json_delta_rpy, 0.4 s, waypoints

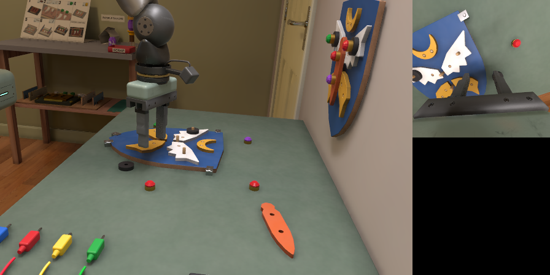R 560 -23 61, 0 0 -100, -35 -94 0, 52. Camera 727 -701 332, -7 93 -36, 99 10 6

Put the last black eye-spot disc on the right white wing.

{"arm": {"position": {"x": -41.5, "y": -28.9, "z": -12.0}, "rotation": {"roll": 0.2, "pitch": -0.1, "yaw": 36.2}, "grip": 0.41}}
